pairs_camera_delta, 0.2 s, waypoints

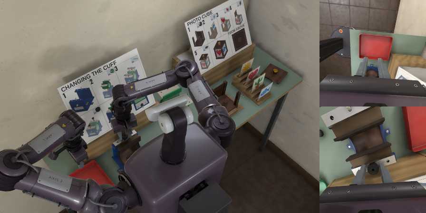R -162 135 1740, -2 64 77, -92 30 -27, 36. L -322 222 1479, -2 64 77, -63 -61 48, 26. Base. Camera 1572, 2 -64 -77

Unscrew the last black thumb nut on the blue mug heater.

R: position x=-1 y=+1 z=+0 rotation rx=-0.4 ry=+17.1 rz=+20.8 | L: position x=+0 y=+0 z=+0 rotation rx=+0.0 ry=-0.3 rz=-0.1
